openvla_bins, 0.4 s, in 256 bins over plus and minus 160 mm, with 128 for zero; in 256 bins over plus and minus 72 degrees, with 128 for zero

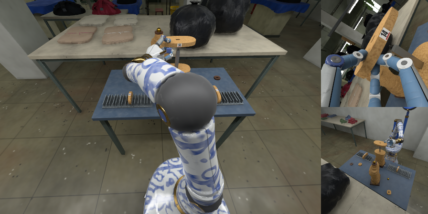R 39 -294 589, 58 -64 50, 6 64 76, 11, tips 0 -22 147, 6 6 143, -7 6 143. Base. Head -7 49. Camera 644, 0 -66 -75

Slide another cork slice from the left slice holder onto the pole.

133 135 133 128 128 132 0 128 129 127 129 129 129 127 128 129 128 128 128 128 128
